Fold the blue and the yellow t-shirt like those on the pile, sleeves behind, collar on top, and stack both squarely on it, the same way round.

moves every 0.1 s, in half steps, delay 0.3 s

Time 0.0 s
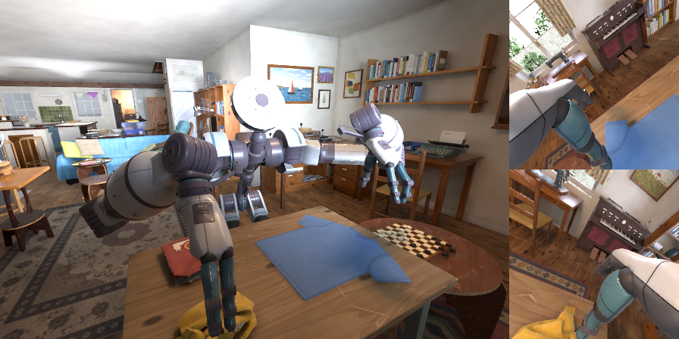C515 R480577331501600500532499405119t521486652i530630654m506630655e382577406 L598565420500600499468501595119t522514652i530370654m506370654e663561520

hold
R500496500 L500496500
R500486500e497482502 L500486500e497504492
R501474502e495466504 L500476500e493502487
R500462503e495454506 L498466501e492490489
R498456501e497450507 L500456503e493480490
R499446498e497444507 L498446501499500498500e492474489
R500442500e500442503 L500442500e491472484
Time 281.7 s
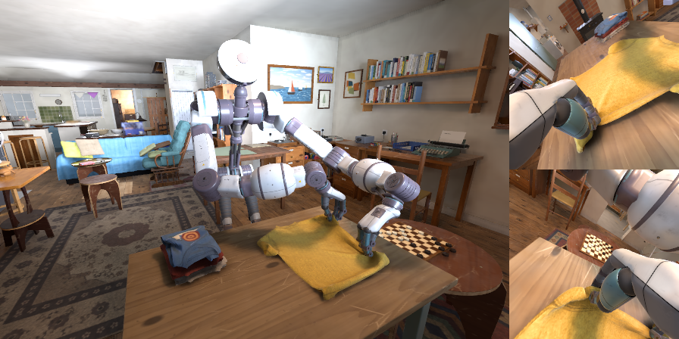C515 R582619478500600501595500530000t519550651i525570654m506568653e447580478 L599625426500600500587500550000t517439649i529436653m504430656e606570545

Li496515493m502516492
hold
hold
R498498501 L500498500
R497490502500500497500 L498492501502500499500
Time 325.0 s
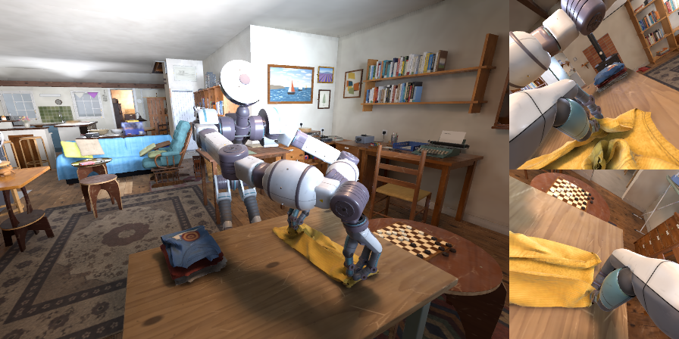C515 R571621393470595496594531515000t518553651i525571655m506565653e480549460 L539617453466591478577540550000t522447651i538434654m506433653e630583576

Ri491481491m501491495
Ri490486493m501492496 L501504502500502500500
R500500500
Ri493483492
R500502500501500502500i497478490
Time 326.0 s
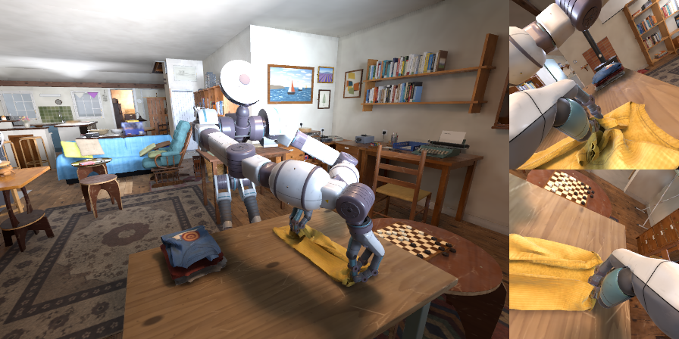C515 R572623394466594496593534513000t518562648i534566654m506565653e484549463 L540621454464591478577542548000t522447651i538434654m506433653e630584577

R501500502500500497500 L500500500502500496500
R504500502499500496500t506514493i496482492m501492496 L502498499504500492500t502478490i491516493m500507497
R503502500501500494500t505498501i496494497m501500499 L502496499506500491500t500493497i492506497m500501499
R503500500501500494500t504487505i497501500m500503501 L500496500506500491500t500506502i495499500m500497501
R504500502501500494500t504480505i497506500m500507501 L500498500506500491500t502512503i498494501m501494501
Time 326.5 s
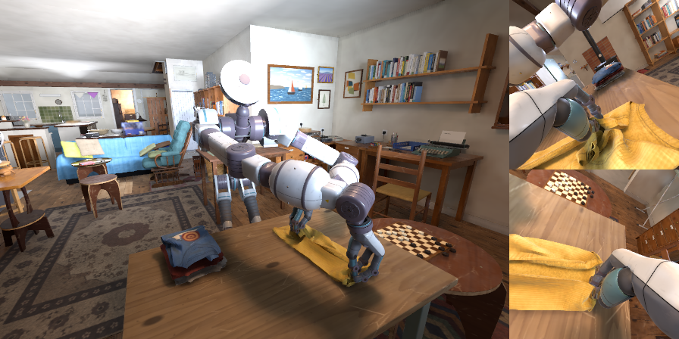C515 R572623394467594496594533513000t518563648i533566654m505566653e482550462 L540621454466592479578540548000t522447651i538434654m506433653e630583576

R507500503501500494500t505480506i497503500m500503501 L502496499506500491500t504510503i498496501m501497501
R508500504501502494500t506477505i497504499m500505500 L503496500506500491500t502510501i498493500m500495500
R509500506501502492500t502492502i499502500m501502500 L504496502507500490500t501502500i500499500m500499500
R512500506502502489500t499496500i500505500m501505500 L504496502506500488500t500503500i500496500m500497500
R512500506502502489500t498502499i501501500m501503500 L502496503506500488500t499500500i501499500m500499500
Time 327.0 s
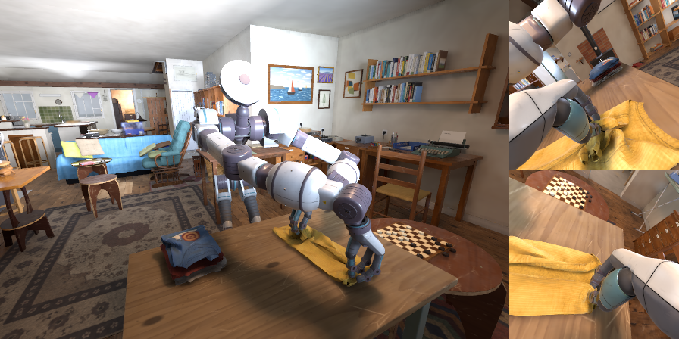C515 R574623395472596496595528513006t522545653i530571654m505571654e479551460 L540620454473595484581531550009t522457654i530427655m506427655e631580572

R511500509502502489500t499499499i501504500m500505500 L504496502506500491500t499504500i500496500m500495500
R512500506502502489500t500500499i500501500m500502500 L504498502506500491500t499501500i500499500m500499500
R512500506502502489500t500496500i500505500m500505500 L504498502507500490500t500504500i500496500m500496500
R512498506502504489500t500494500i500507500m500507500 L504494502507500490500t500501500i500499500m500499500
R507486507501508487500t500492500i500508500m500508500 L504482502506496491500t500504500i500496500m500496500
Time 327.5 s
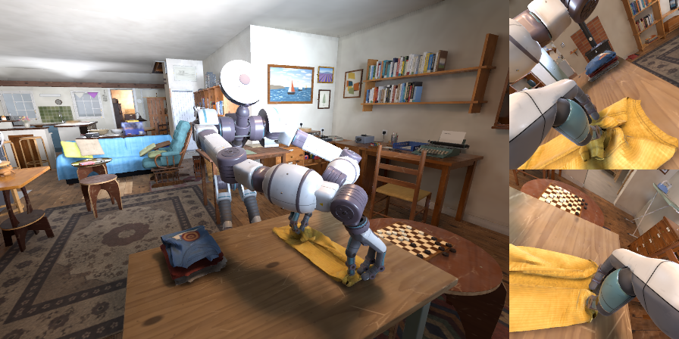C515 R577623397480598498597520511015t522540653i530575654m506575654e475553459 L542619455482598489583521552016t521460653i530424655m506424654e631578569

R505474506499512486500t500494500 L504466499504492492500t500501500i500499500m500499500e505476486
R503466508499514486500e445496478 L503460498504492492500t500504500i500496500m500496500e507470485
R500466507502514486500 L508462497506490491500t500501500i500499500m500499500
R487472502501516492500 L529472489505480494500t500504500i500496500m500496500
R470480497501518494500t500499500i500501500m500501500 L552480480503470498500t500501500i500499500m500499500
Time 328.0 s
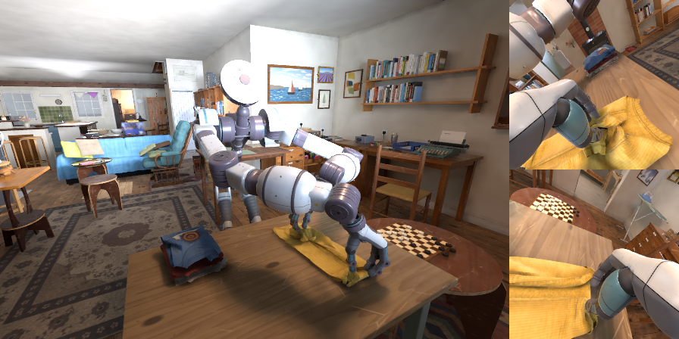C515 R580619398492600499600508504033t521531653i530585654m506585654e463555454 L543614456491599494582511556024t521464653i530420655m506419654e632572565

R462480495500518497500 L566484475502466499500t500503500i500497500m500497500
R461480494500518497500 L566486475502466499500t500501500i500499500m500499500
R462480495500518500500 L565486477503466498500t500502500i500498500m500498500
R461482494500518500500 L565486477503466498500
R461480494500518497500e449484488 L564486476500466497500t501502500
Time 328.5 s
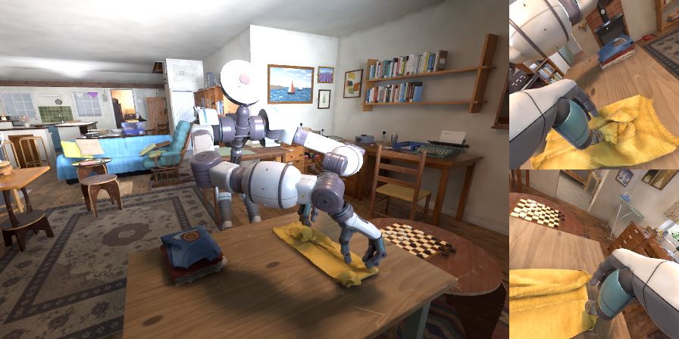C515 R575613398498600500599502490035t521530653i530586654m506586654e451554451 L553608452495600497570506571030t521467653i530417655m506416654e634568567

R461482494500518497500e450482489 L564486476500466497500
R462480495500518500500 L564486476502466496500i500499500
R462480495500518500500t500499500i500501500 L564486476503466498500t500501500m500499500
R461482494502518499500 L566486475503466498500e504484499
R461482494502518499500 L564484473500468497500i500499500
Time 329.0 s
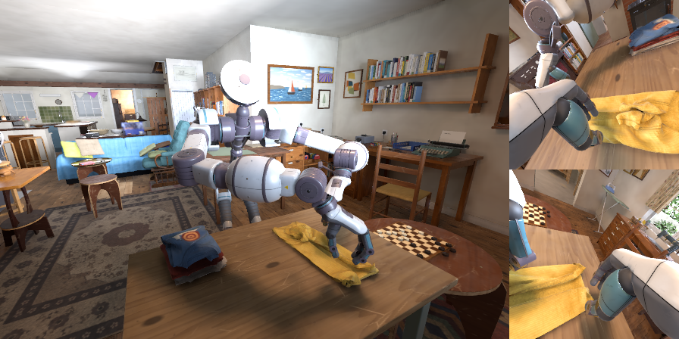C515 R565607397499600500596501473035t521530653i530586654m506586654e436551448 L570604446497600498544503590035t521470653i530415655m506414654e636564570

R464480494499518498500 L564484473502466496500
R465482496499518498500 L559488479502468496500
R478490496500512500500 L538492487500480497500
hold
L502500499
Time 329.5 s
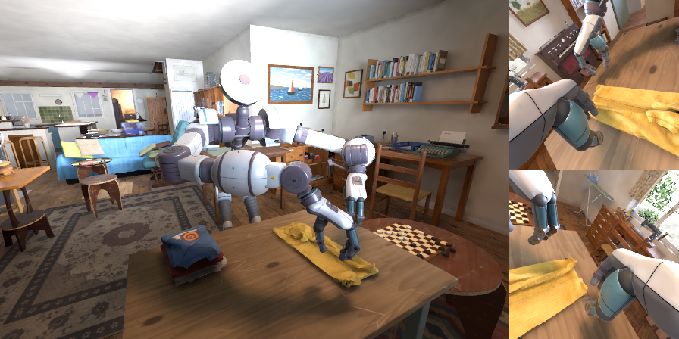C515 R554601395501600500590500456037t521529653i530587654m506586654e422547446 L590600439499600500511500599037t521470653i530413655m506413655e637561570

hold
hold
R498502501 L497502500
Re501490502 Le498490501
Re502484503 L500504500e498484504
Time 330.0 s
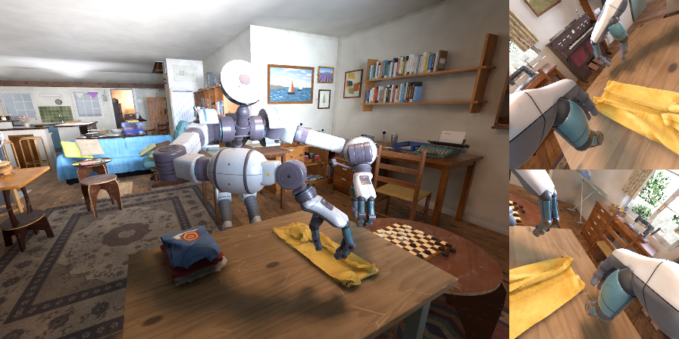C515 R552601395500600500588500452037t521529653i530587654m506586654e421547446 L593599438500600500505500600037t521470653i530413655m506413655e637561570

R502500499e504482505 Le498480504
Re505486506 Le496480505
Re504482509 Le496476505
Re504478509 L500502500e494472505
Re505478511 Le494472505
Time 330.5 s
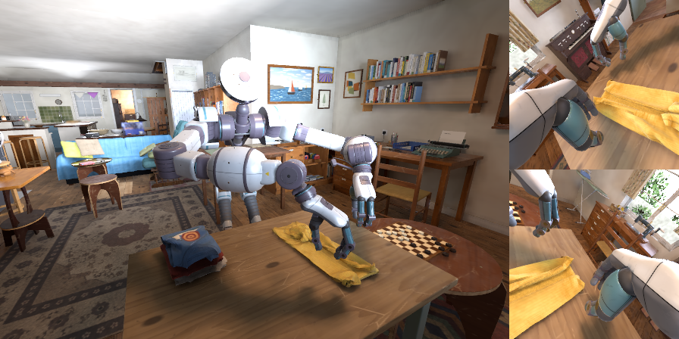C515 R552601395500600500588500453037t521529653i530587654m506586654e422543447 L593600438500600500506500600037t521470653i530413655m506413655e637557570

Re505474511 Le492470506
Re507476513 Le492470506
R498500501e507478513 L501500502e494472505
Re505480511 Le494474505
Re506482508 L498500501e494478502
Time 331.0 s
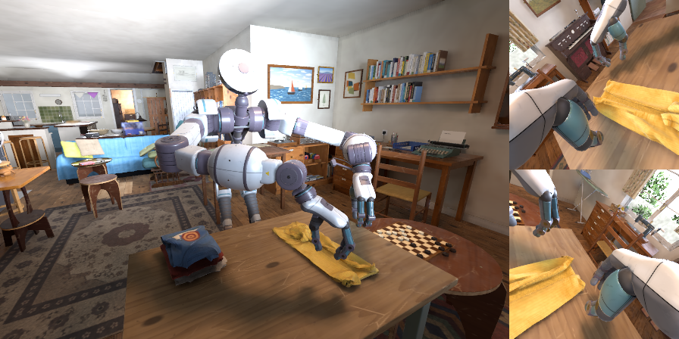C515 R552601395500600500588500452037t521529653i530587654m506586654e424537450 L593600438500600500506500600037t521470653i530413655m506413655e635549571

R500498500e505484506 L497498500e496484501
R500498500e504492505 L500496500e497490500
hold
L500500500
hold
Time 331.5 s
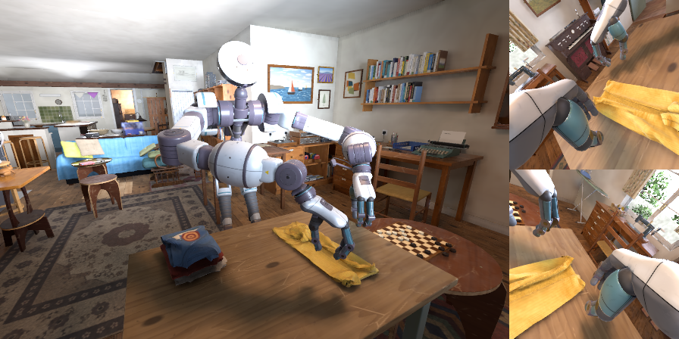C515 R552601395500600500588500452037t521529653i530587654m506586654e425533452 L593600438500600500506500600037t521470653i530413655m506413655e633544572

hold
hold
Lt501500500i500499500
Lt522490500i501483501m500492502
Lt551468490i503455495m499463505
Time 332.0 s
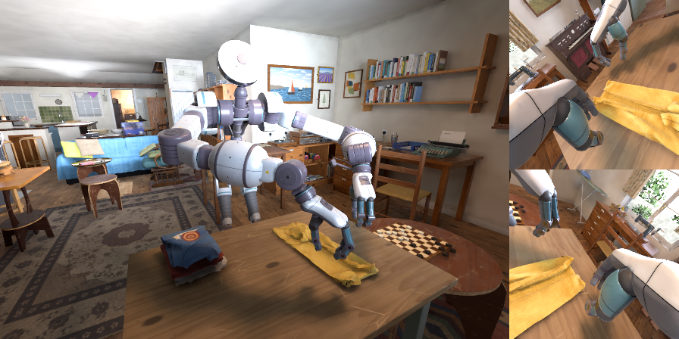C515 R552601395500600500588500452037t521529653i530587654m506586654e425533452 L593600438500600500506500600037t521470653i530413655m506413655e633544572

Lt562444470i505431481m500434497
Lt543428451i506433469m500421480
L500498500t506430446i504459475m501435468
Lt487453463i502483486
Lt483477483i502490490m501483485
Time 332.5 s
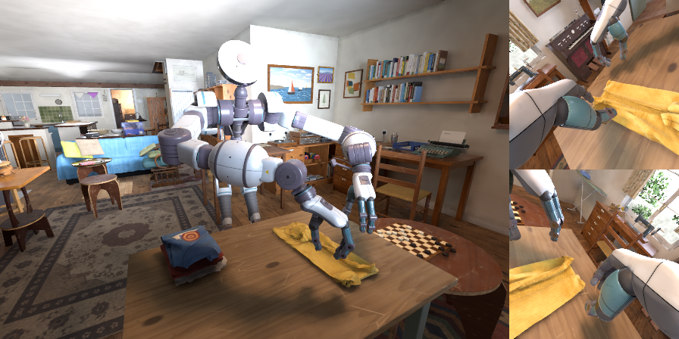C515 R552601395500600500588500452037t521529653i530587654m506586654e425533452 L593600438500600500506500600051t581432637i534357646m505363658e633544572

Lt491493497m500494494
L495502506t494498501
L471514528492496499500t497499501
L449524552483492500500
L438530565480492500500t499499499
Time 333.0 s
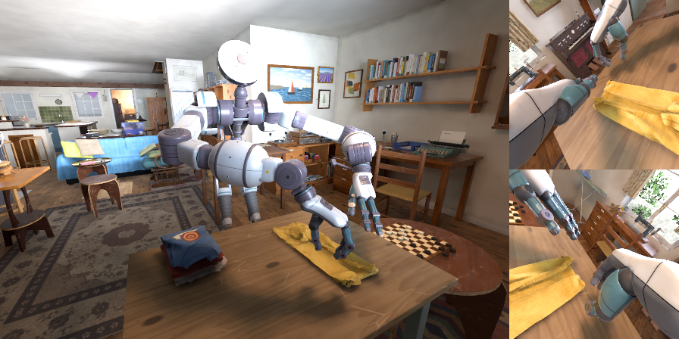C515 R552601395500600500588500452037t521529653i530587654m506586654e425533452 L592600438500600500506500600035t574373592i538323620m506311626e633544572

L437528563480492500500t501500499
L436532561481492501500
L436532561481494501500t499500500
L437532563483494500500t499500500e494530549
L436532559483492500500e488536541
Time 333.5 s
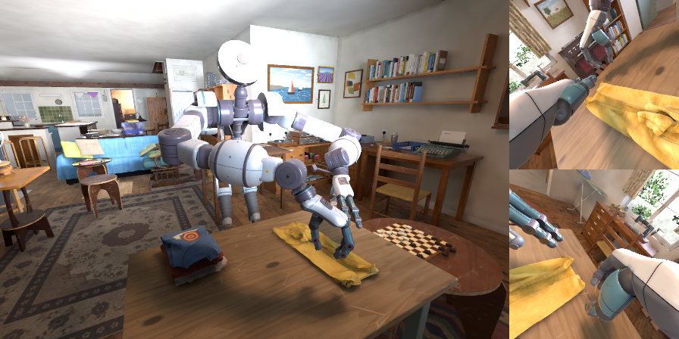C515 R552600395500600500588500453037t521529653i530587654m506586654e425533452 L577607453501599483498517599035t573372592i538323620m506311626e634551588

L437536543484490499500e479550525
L438540527486492498500
L438544520486492498500
L440544519486490498500
L441542521486490498500
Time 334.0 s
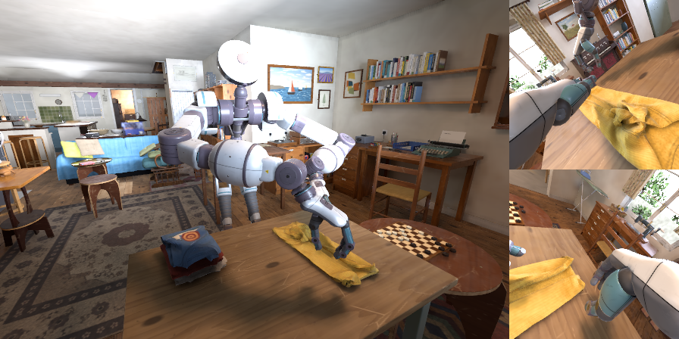C515 R552600395500600500588500452037t521529653i530587654m506586654e425532452 L562615464502595469491531595035t572372592i538323620m506311626e631559597

L440540519486492498500e455570506
L438542520488492497500e450568506
L444538518488492497500e451562508
L468522511
L491510504497498500500
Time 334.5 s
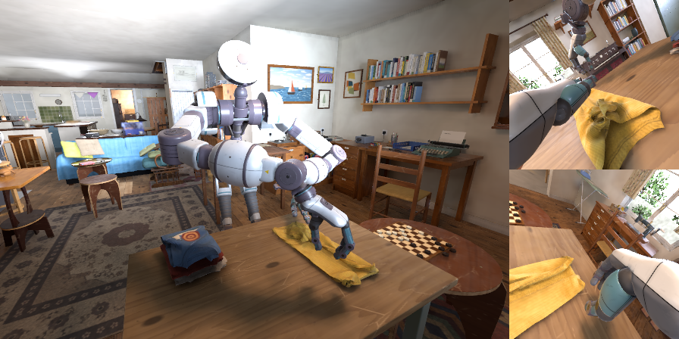C515 R552601395500600500588500452037t521529653i530587654m506586654e425533452 L545627470507590457484544589035t572372592i538323620m506311626e618581599

hold
hold
hold
L499502498
L500512500502500499500
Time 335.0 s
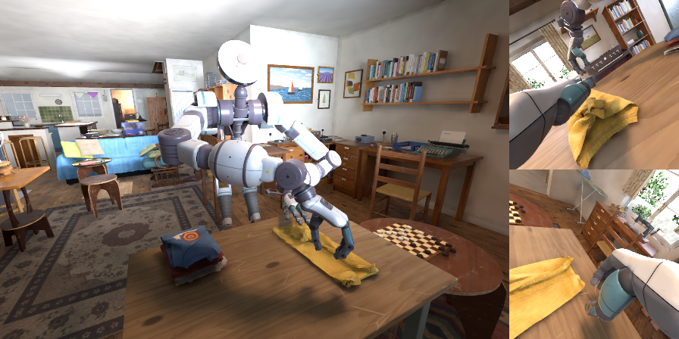C515 R552601395500600500588500452037t521529653i530587654m506586654e425533452 L541630471509588454482547586035t572372592i538323620m506311626e614586601

L503526500
L503532500503500500500
L503532500504500502500
L503530500
L501530502503500500500e496502498
L501526502
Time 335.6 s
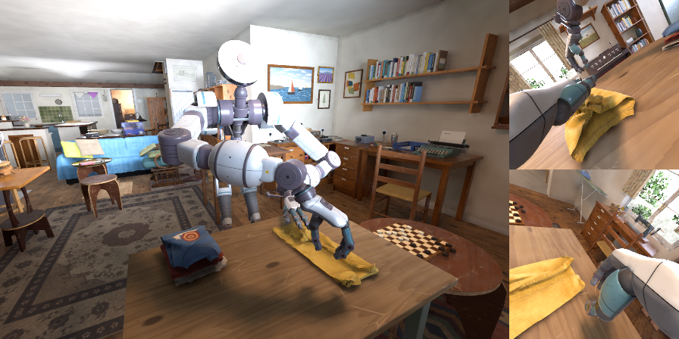C515 R552601395500600500588500452037t521529653i530587654m506586654e425533452 L541635471509589455482546587035t572372592i538323620m506311626e612588601

L500520500
L500518500
L500516500
L500516500
L500516500
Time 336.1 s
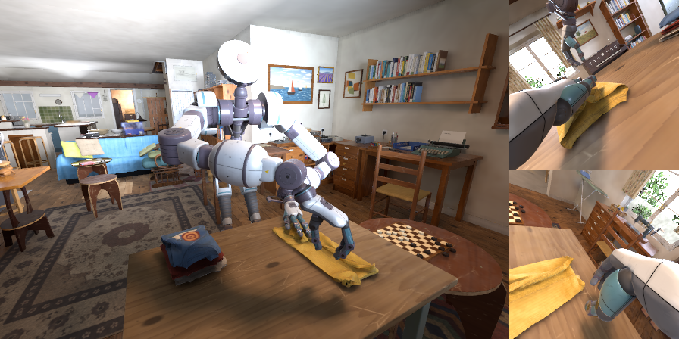C515 R552601395500600500588500452037t521529653i530587654m506586654e425532452 L541642471509590457481544588035t572372592i538323620m506311626e611589601

hold
hold
hold
L500502500
hold
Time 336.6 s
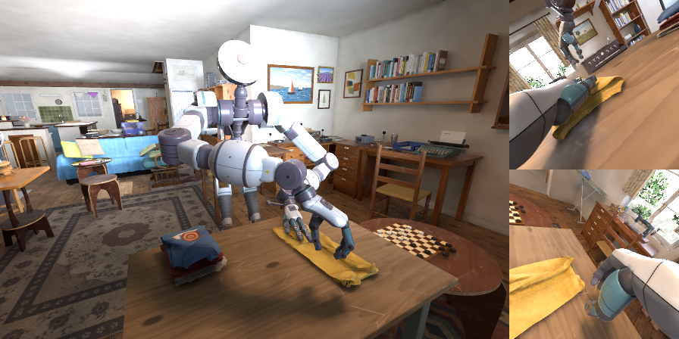C515 R552601395500600500588500452037t521529653i530587654m506586654e425532452 L541646471509590457482544588035t572372592i538323620m506311626e610590602

L500490500
L500472500
L502460499e513486491
L500458500e515484489
L514454492503500500500e522476486
L538448480508502501500
